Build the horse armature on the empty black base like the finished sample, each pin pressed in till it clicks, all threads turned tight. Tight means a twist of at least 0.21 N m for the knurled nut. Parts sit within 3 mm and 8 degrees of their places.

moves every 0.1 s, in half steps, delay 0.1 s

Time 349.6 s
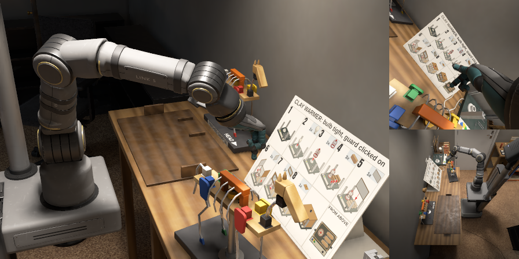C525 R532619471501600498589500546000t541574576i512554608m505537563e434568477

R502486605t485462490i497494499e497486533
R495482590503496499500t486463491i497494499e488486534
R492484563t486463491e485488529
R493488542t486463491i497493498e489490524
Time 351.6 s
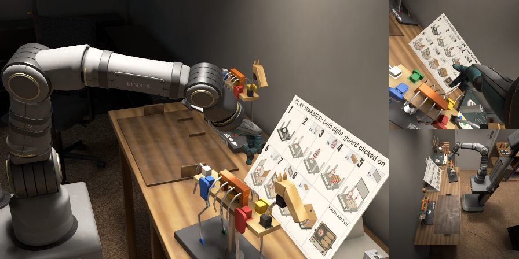C525 R527616457499600499587502549000t541574576i512554607m505537563e429565450

Rt485461490
Rt486462491i497493498
Rt486462491
Rt485461490
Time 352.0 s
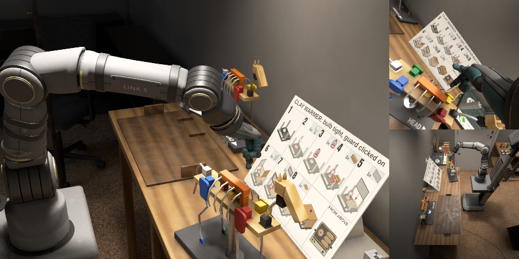C525 R526616455499600499587502549000t541574576i512554607m505537563e428565444

Rt486462491i497494499
Rt486462491i497494499
Rt486463491
Rt485461490i497493498
Rt485461490
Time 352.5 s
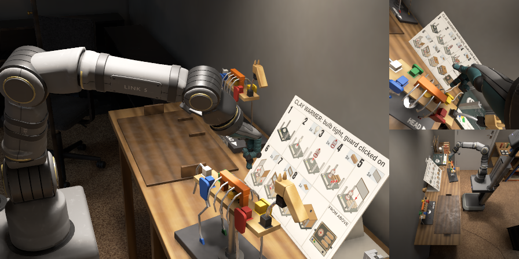C525 R527616455499600499587502549000t541574576i512555608m505537563e428565445

Rt486463491
Rt486462491i497494499
Rt485461489i497494499
R499500502t486462491
R494500506t486462490i497493498
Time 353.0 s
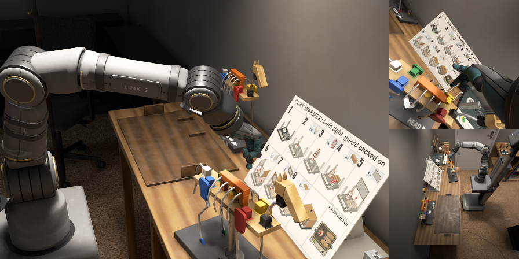C525 R526616454499600499587502549000t541574576i512556608m505537563e428565445

R490504511501500498500t485461490
R486510514t486462491
R486518514t486462491i497494499
R489522513503500499500t486463491
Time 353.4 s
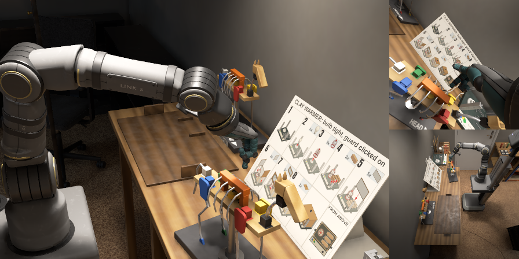C525 R525617456500600499587501549000t541574576i512553607m505537563e426564447

R492522510t485461490
R496520505t485461490
R499514502t486462490i497493498
Rt486462491
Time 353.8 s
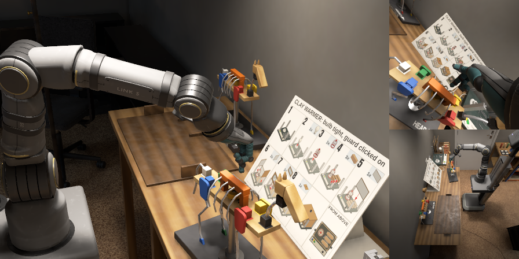C525 R523621458500600500587500549000t541574576i512555608m505537563e425564449

Rt485461490
Rt486462491i497494499
Rt486462490
Rt486462491
R499502497t485461490i497493498
R495502496500498500500t486462490
R495508496t486463491
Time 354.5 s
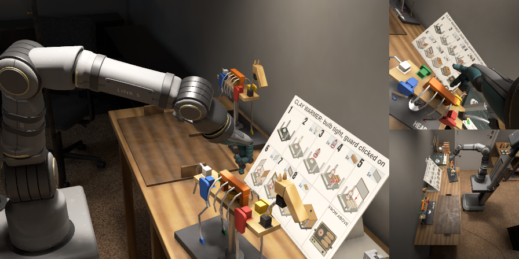C525 R523622458500600500587500549000t541574576i512554608m505537563e425564449

R497516497t485461490i497494499
R504524501t485461490
R509528503t486462490
R512530507t486462491i497493498
